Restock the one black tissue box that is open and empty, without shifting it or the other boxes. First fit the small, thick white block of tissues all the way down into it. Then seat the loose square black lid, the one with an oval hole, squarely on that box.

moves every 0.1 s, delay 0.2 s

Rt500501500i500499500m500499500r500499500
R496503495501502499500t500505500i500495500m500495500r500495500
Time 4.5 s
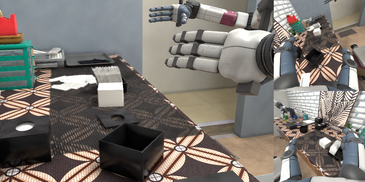C518 R530521554444512418417486554126t500425645i523574647m500574647r477574647e641530599 L533531377469528591590540518126t500576645i523426647m500426647r477426647e619472331

R490507486502505497500
R484512477504508494500t500504500i500496500m500496500r500496500
R478516471506511491500t500503500i500496500m500496500r500496500
R476518467507514489500t500503500
R475519466507515489500t500501500i500501500m500501500r500501500
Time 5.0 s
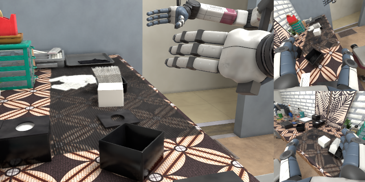C518 R526524548439518422420488559121t500430645i523568647m500569647r477569647e640527600 L533531377469528591590540518126t500576645i523426647m500426647r477426647e619472331

R478517469506513491500t500507502i500497501m500497501r500497501e470456507
R482513475505510493500t500501499i500499499m500499499r500499499e469466503
R486510479504509494500t500506502i500496501m500496501r500496501e471474501
R487511478504508494500t500514502i500493501m500493501r500493501e469491500
R482514475505510493500t500501500i500499500m500499500r500499500e457510497
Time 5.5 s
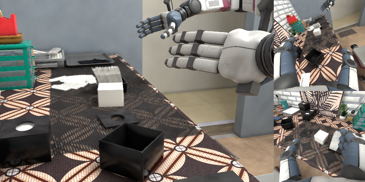C518 R514534532429538441434493575113t500434646i523565647m500565647r477565647e626505603 L533531377469528591590540518126t500576645i523426647m500426647r477426647e619472331

R475516472506513491500t500496498i500502499m500502499r500502499
R471516470506515491500
R471517470507516491500
R469519473507516490500
R466522477507515489500
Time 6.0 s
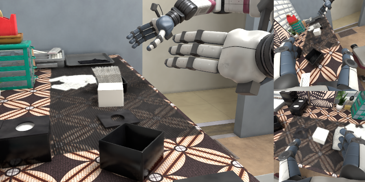C518 R503542518426553460449494586110t500436646i523564647m500564647r477564647e600507600 L533531377469529591590540518126t500576645i523426647m500426647r477426647e619472331

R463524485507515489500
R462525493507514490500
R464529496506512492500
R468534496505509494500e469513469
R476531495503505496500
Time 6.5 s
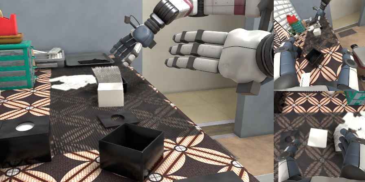C518 R483555508431572490475489596114t500433645i523565647m500565647r477565647e567509583 L533531377469529591590540518126t500576645i523426647m500426647r477426647e619472331

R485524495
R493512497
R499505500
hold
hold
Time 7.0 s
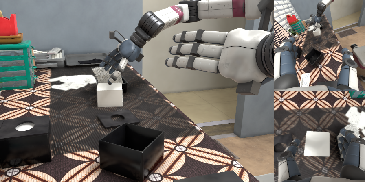C518 R473567505434575497480487597114t500433645i523565647m500565647r477565647e557514572 L533531377469528591590540518126t500576645i523426647m500426647r477426647e619472331

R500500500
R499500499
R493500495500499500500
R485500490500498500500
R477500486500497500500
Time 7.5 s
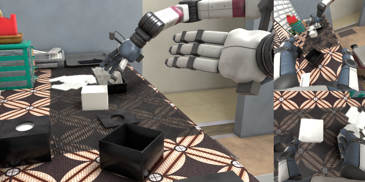C518 R473568505434575497480487597114t500433645i523565647m500565647r477565647e557514572 L533531377469528591590540518126t500576645i523426647m500426647r477426647e619472331

R473501483500495501500
R478503486500496501500
R487505491500497500500
R494504496
hold
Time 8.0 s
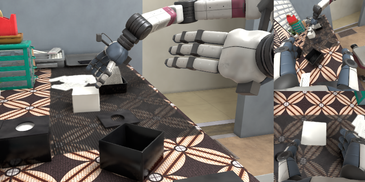C518 R462569498434575493475487596114t500433645i523565647m500565647r477565647e551514563 L533531377469528591590540518126t500576645i523426647m500426647r477426647e619472331

hold
R500500500
R499500499t500505500i500497500m500497500r500497500
R491502495500499500500t500506500i500495500m500495500r500495500
R482505490499497501500
R479510488499497501500t500501500i500499500m500499500r500499500
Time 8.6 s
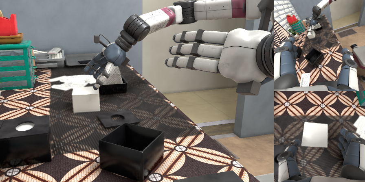C518 R460570497434575492473487595110t500435645i523563647m500563647r477563647e550515562 L533531377469528591590540518126t500576645i523426647m500426647r477426647e619472331

R483515490500498500500t500510502i500495501m500495501r500495501
R490515494t500501500i500499500m500499500r500499500e495511488
R497513498t500508502i500494501m500494501r500494501
R500508500t500497499i500500499m500500499r500500499
Rt500503500i500498500m500498500r500498500
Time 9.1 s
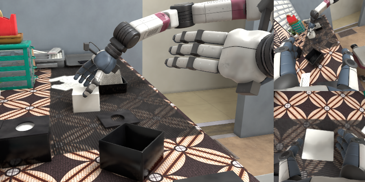C518 R452576492435575489470487594098t500442646i523558647m500558647r477558647e546518554 L533531377469528591590540518126t500576645i523426647m500426647r477426647e619472331

Rt500497498i500502499m500502499r500502499
Rt500498499
Rt500501499i500497500m500497500r500497500
R500500500t500510500i500489500m500489500r500489500
Rt500504500i500498500m500498500r500498500
Rt500501500i500498500m500498500r500498500
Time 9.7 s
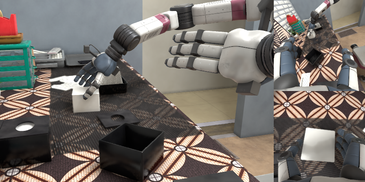C518 R452577492434575489470487594098t500441645i523558646m500558646r477558646e546519553 L533531377469528591590540518126t500576645i523426647m500426647r477426647e619472331

Rt500496500i500499500m500499500r500499500
Rt500500501i500496500m500496500r500496500
Rt500505500i500495500m500495500r500495500
Rt500508500i500495500m500495500r500495500
Ri500495500m500495500r500495500
Rt500506500r500494500
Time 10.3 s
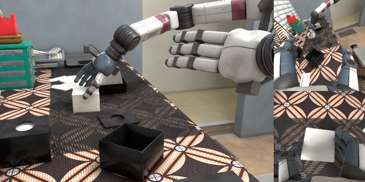C518 R452577492434575489470487594087t500445646i523550647m500550647r477551647e546519553 L533531377469528591590540518126t500576645i523426647m500426647r477426647e619472331

Ri500497500m500497500r500492500
Rt500506500i500497500m500497500r500491500
Rt500507500i500497500m500497500
Rt500508500i500497500m500497500r500491500
Rr500490500
R500499500t500506500i500499500r500492500
R500490500t500504500m500499500r500493500
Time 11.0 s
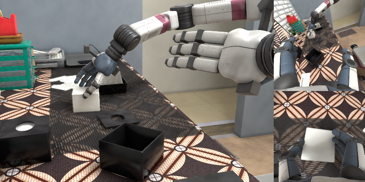C518 R452577492434575489470487594078t500448645i523543647m500544647r477550646e546519553 L533531377469528591590540518126t500576645i523426647m500426647r477426647e619472331

R500479499500499500500t500503500i500501500
R502466496500498500500t500502500m500501500r500494500
R506458492500496500500i500502500
R511458484500492500500t500502500
R516463476500488500500m500501500e501487503
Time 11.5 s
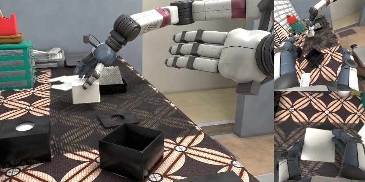C518 R452569491434575488468487594077t500448645i523543647m500543647r477550646e546515554 L533531377469528591590540518126t500576645i523426647m500426647r477426647e619472331

R521472468500485500500r500495500e500492500
R524482462500485499500m500501500e498494496
R526490459500485499500i500501500e496496493
R527496458500485500500e496499492
R527499459500485500500e496500491
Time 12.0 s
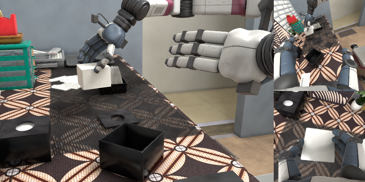C518 R464551474440575473446487583079t500447645i523544647m500544647r477550646e546508555 L533531377469528591590540518126t500576645i523426647m500426647r477426647e619472331

R527500459500485500500e495501488
R526500458500485500500e494501486
R527500458499485500500e493501483
R527500459499485499500e494501484
R527500459500485499500e493501481
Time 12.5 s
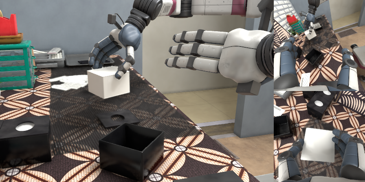C518 R479550452449575457425487565079t500447645i523544647m500544647r477550646e543508549 L533531377469528591590540518126t500576645i523426647m500426647r477426647e619472331

R526500458500485500500e493501478
R526501458500485500500e494501477
R525501460500487500500e494501476
R524502463500489500500e495502477
R519503471499493500500
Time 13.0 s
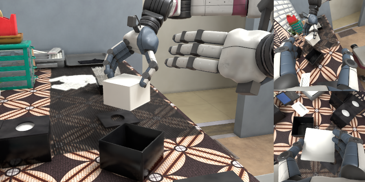C518 R494551429463575445410487542079t500447645i523544647m500544647r477550646e540509538 L533531377469528591590540518126t500576645i523426647m500426647r477426647e619472331

R513503480499497500500
R507503490
R502501497500499500500
hold
hold
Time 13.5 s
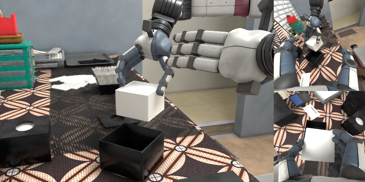C518 R501552417468575441407487534079t500447645i523544647m500544647r477550646e538509529 L533531377469528591590540518126t500576645i523426647m500426647r477426647e619472331

hold
hold
R497501489500501500500
R494502476
R492504463500501500500e498504462
R490507459e499506457
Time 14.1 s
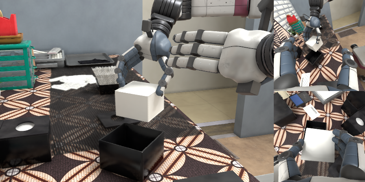C518 R501552416468575441407487534079t500447645i523544647m500544647r477550646e538509527 L533531377469529591590540518126t500576645i523426647m500426647r477426647e619472331

R492513468e501508465
R495518481e502510479
R498520492e502511491
R500521498e501511497
R501522500e501511499
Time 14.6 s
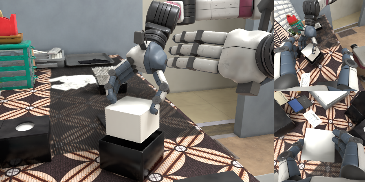C518 R497557399468575442407487535079t500447645i523544647m500544647r477550646e538513509 L533531377469528591590540518126t500576645i523426647m500426647r477426647e619472331

R500521500e501511499
R500519500e501511499
R500517500
R500510501
hold
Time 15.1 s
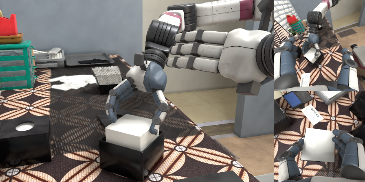C518 R497569398468575442407487535079t500447645i523544647m500544647r477550646e539519508 L533531377469528591590540518126t500576645i523426647m500426647r477426647e619472331

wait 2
Rr500496500
Rt500501500r500499500
Rt500499500i500501500m500501500r500501500
Rt500497500i500503500m500503500r500502500
Rt500496500i500504500m500504500r500503500
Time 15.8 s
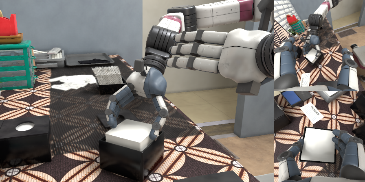C518 R497572398468575442407487535079t500447645i523544647m500544647r477550646e539520508 L533531377469528591590540518126t500576645i523426647m500426647r477426647e619472331

Rt500495500i500505500m500505500r500504500
Rt500493500i500512500m500512500r500508500
Rt500495500r500505500
Rt500498500
hold
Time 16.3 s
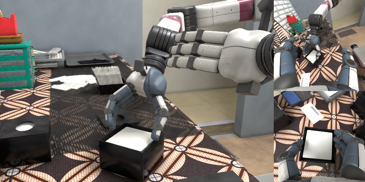C518 R497571398468575442407487535088t500443645i523549647m500548647r477554646e539520508 L533531377469528591590540518126t500576645i523426647m500426647r477426647e619472331

hold
hold
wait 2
R499489502t500492500i500507500m500508500r500508500
R498479507t500489500i500511500m500511500r500511500
R495479523501501500500t500491500m500510500
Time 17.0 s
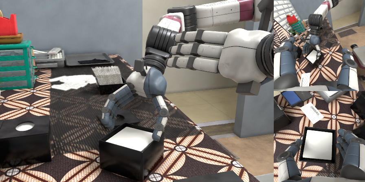C518 R497571398468575442407487535100t500440645i523558647m500558647r477558646e539520508 L533531377469528591590540518126t500576645i523426647m500426647r477426647e619472331

R491485539501502499500t500494500e498492534
R489492547503507496500e500494536
R489496548505511493500e501492529
R489497547507513492500e501490524
R489499547508514492500e502490522
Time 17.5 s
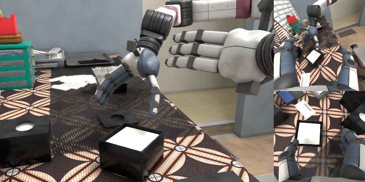C518 R493563416466577447410489542122t500430645i523569647m500569647r477569646e538514521 L533531377469528591590540518126t500576645i523426647m500426647r477426647e619472331

R489501547507515492500e502491519
R489501546507515492500e502491516
R489504546508515491500e503494515
R488509545508515492500e502497512
R489518541507514492500e502501509
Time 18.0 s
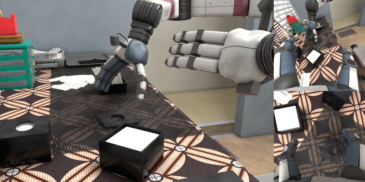C518 R487563439466587464421495561122t500429645i523569647m500569647r477569646e539510533 L533531377469528591590540518126t500576645i523426647m500426647r477426647e619472331

R491526536507514492500e501505504
R494533528507514492500e500509497
R495538518507512493500e499513490
R497533509505508496500e499513489
R499524502
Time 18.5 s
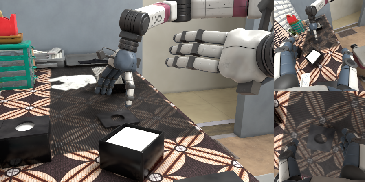C518 R482576461474596486441496581122t500429645i523569647m500569647r477569646e540511537 L533531377469528591590540518126t500576645i523426647m500426647r477426647e619472331

R500512500500501500500
hold
hold
hold
R499507498501501497500
R499515495502502495500
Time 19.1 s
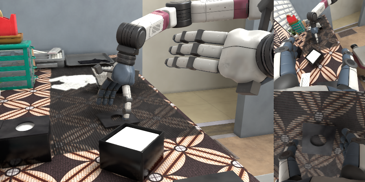C518 R481585463476597490446495584122t500429645i523569647m500569647r477569646e539515533 L533531377469528591590540518126t500576645i523426647m500426647r477426647e619472331

R499517496
R499513499501500499500
R500507501
hold
hold
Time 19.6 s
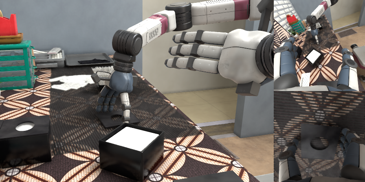C518 R481591462481598492447496585122t500429645i523569647m500569647r477569646e539518528 L533531377469528591590540518126t500576645i523426647m500426647r477426647e619472331

hold
Rt500505500i500496500m500496500r500495500
Rt500513500i500488500m500488500r500487500
Ri500488500r500487500
Rt500512501i500489500m500489500r500487501
Rt500499501i500501500m500499501r500499501
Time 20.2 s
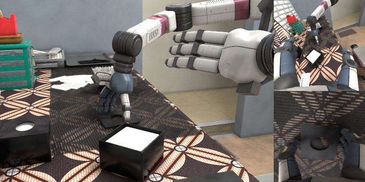C518 R481591461481598492447497585116t500431644i523565647m500565647r477565646e539518528 L534531377469528591590540518126t500576645i523426647m500426647r477426647e619472331

Rt500502502i500502500m500498501r500498501
Rt500504502i500501500m500498501
Rt500507501i500498500m500495500r500497500
Rt500507501i500497500r500496500
Rt500507501
Ri500498500m500494501r500495501
R500501500
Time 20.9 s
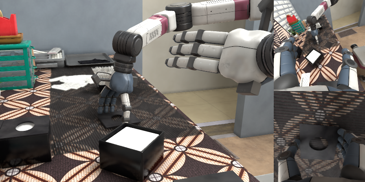C518 R481591461481598492447496584109t500434645i523558647m500561646r477560646e539518528 L534531377469528591590540518126t500576645i523426647m500426647r477426647e619472331

R500500500498500504500
R501498500497500507500
R501496501496500509500e503501519
R501493501496500510500e504501519
R501485501497500506500t500507501i500498500r500493501
R501475498
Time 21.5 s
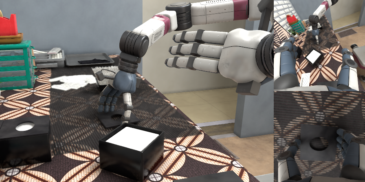C518 R481590462471595488447494585104t500436645i523556647m500557647r477560646e540518533 L533531377469528591590540518126t500576645i523426647m500426647r477426647e619472331

R503466493500496500500
R504460486500491500500e498483498
R507461476500487500500e497485491
R510468467500485500500e495487482
R512478459500484500500e495491475
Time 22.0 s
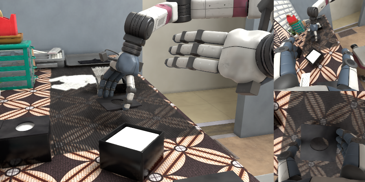C518 R483573457468593483440494580102t500437645i523554647m500556647r477561646e540511537 L533531377469528591590540518126t500576645i523426647m500426647r477426647e619472331

R513486455500484500500e495496469
R514493453500484500500e496499467
R514498453500484500500e498501465
R514500452500484500500e499502463
R514501453500484500500e501503462
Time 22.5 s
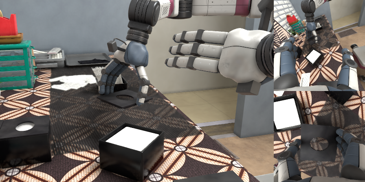C518 R489565437474593476421493561102t500437645i523554647m500556647r477561646e537507523 L533531377469528591590540518126t500576645i523426647m500426647r477426647e619472331

R514504455500486500500e503505463
R512505459499489500500e505505465
R510508469499493500500e505506473
R506508481e503505483
R503506491
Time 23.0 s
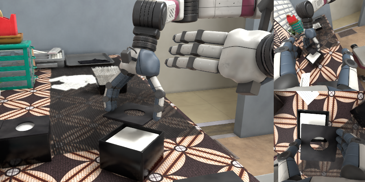C518 R497566410482594470407494536102t500437645i523554647m500556647r477561646e539509502 L533531377469528591590540518126t500576645i523426647m500426647r477426647e619472331

hold
hold
hold
R498501494
R496502487501499500500
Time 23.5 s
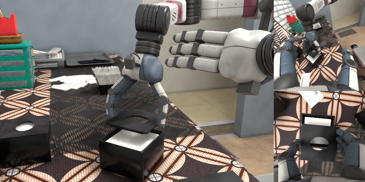C518 R499568406482593469407494535102t500437645i523554647m500556647r477561646e540511498 L534531377469528591590540518126t500576645i523426647m500426647r477426647e619472331

R495503483
R495503483
R496505486
R497506490500500501500
R499504495
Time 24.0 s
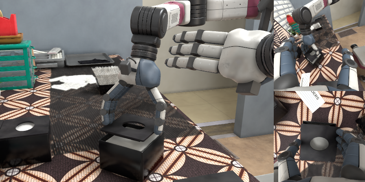C518 R496570399483594470406494534102t500437645i523554647m500556647r477561646e542511489 L533531377469528591590540518126t500576645i523426647m500426647r477426647e619472331

hold
R500500500t500504501m500499500r500491501
hold
hold
R500501499
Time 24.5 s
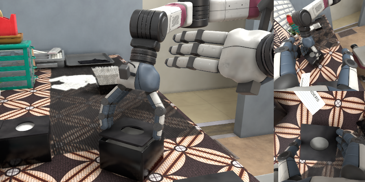C518 R496571397482594470406493534102t500436645i523554647m500556647r477561646e544512485 L533531377469528591590540518126t500576645i523426647m500426647r477426647e619472331

R500503499
R500504499
R500505500
R500505501
R500505501
